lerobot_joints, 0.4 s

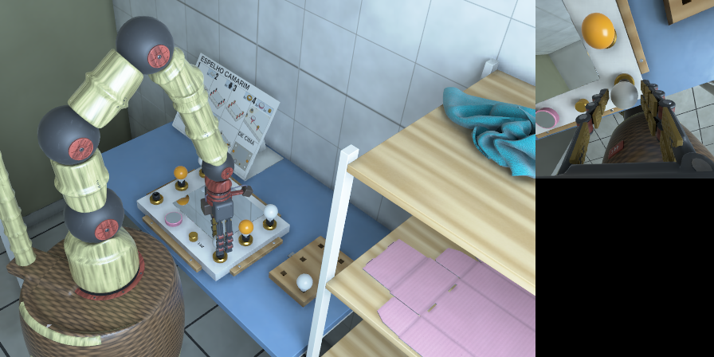R joints 28 -4 46 120 0 17 -166, 325 -158 110, 0 0 -100, -67 -74 0, 54. Torso joints 296. Base. Camera -645 -665 1307, 70 27 -66, 40 -92 5
{"j1.pos": 28.4, "j2.pos": -4.0, "j3.pos": 45.9, "j4.pos": 120.3, "j5.pos": -0.3, "j6.pos": 17.3, "j7.pos": -165.9, "grip.pos": 41, "t1.pos": 296.2, "forward.pos": 0.0, "left.pos": 0.0, "turn_left.pos": 0.0}

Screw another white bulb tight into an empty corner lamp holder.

{"j1.pos": 28.3, "j2.pos": -4.0, "j3.pos": 45.9, "j4.pos": 120.3, "j5.pos": -0.3, "j6.pos": 17.3, "j7.pos": -165.8, "grip.pos": 30, "t1.pos": 296.2, "forward.pos": 0.1, "left.pos": 0.0, "turn_left.pos": 0.0}
